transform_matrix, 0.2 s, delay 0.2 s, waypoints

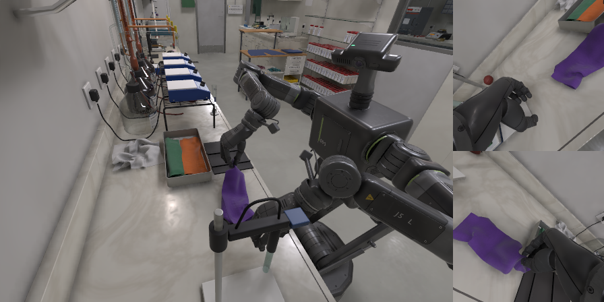R 492 2 87, 1 0 -100, 100 4 1, 0, tips 16 37 126, 21 53 126, 3 49 127, -12 47 122, -28 49 109. L 479 287 82, -2 0 -100, -98 18 2, 39, tips 14 -20 124, 21 -74 125, 4 -74 125, -13 -75 122, -27 -77 110. Base. Camera 675 561 547, -23 -79 -57, -96 26 2
right matrix: -0.043 0.999 0.014 0.492 0.999 0.043 0.003 0.002 0.002 0.014 -1.000 0.087; gripper: 0.000; thumb: 0.016 0.037 0.126; index: 0.021 0.053 0.126; middle: 0.003 0.049 0.127; ring: -0.012 0.047 0.122; little: -0.028 0.049 0.109
left matrix: -0.185 -0.983 -0.019 0.479 -0.983 0.185 0.002 0.287 0.001 0.019 -1.000 0.082; gripper: 0.039; thumb: 0.014 -0.020 0.124; index: 0.021 -0.074 0.125; middle: 0.004 -0.074 0.125; ring: -0.013 -0.075 0.122; little: -0.027 -0.077 0.110
base: 0.000 0.000 0.000

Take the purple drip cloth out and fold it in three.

right matrix: -0.042 0.999 0.023 0.491 0.999 0.042 -0.005 0.002 -0.006 0.022 -1.000 0.088; thumb: 0.016 0.054 0.120; index: 0.020 0.044 0.123; middle: 0.004 0.043 0.124; ring: -0.012 0.048 0.122; little: -0.028 0.050 0.109
left matrix: -0.185 -0.983 -0.018 0.482 -0.983 0.185 0.002 0.281 0.001 0.018 -1.000 0.077; gripper: 0.040; thumb: 0.015 -0.020 0.124; middle: 0.004 -0.073 0.125; ring: -0.013 -0.074 0.122
